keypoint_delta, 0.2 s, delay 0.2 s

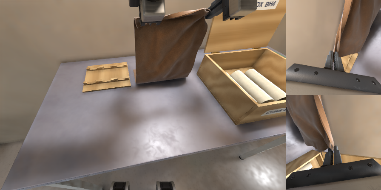R 213 109 441, -13 65 75, -11 -76 64, 5. L 1 109 402, -14 65 74, 11 76 -64, 6. Base. Head 0 49. Camera 397, 0 75 66, 100 0 0

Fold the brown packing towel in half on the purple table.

R507537463503515482503525480 L507537464503521476501519486 B500500500
